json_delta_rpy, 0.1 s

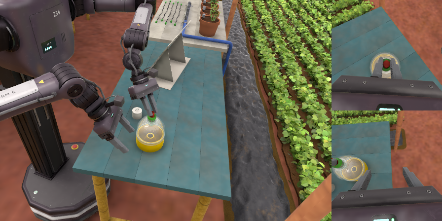R 521 -180 204, 59 15 -79, 24 -97 0, 80. L 537 6 183, 53 -26 -81, -44 -90 0, 18. Base. Camera 763 -652 802, -19 73 -66, 94 33 10

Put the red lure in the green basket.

{"left": {"position": {"x": -0.4, "y": -0.1, "z": -1.6}, "grip": 0.11}}
